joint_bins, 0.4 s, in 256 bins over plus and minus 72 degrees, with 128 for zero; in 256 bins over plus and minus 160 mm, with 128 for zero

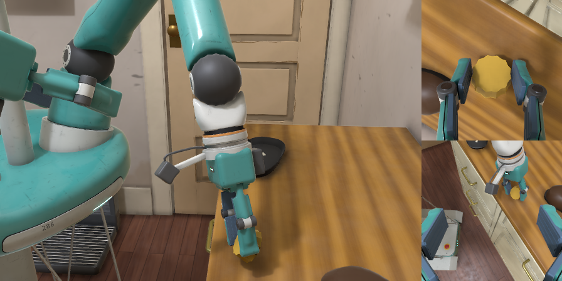R joints 7 18 91 37 78 66, 480 -139 286, 2 83 -55, 99 5 11, 96. L joints -18 44 98 -33 27 97, 575 33 43, 32 -17 -93, -76 55 -36, 45. Torso joints 537. Camera 864 -416 448, -55 72 -42, 80 60 -1

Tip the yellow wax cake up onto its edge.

128 128 128 128 128 128 255 121 130 133 85 133 152 102 128
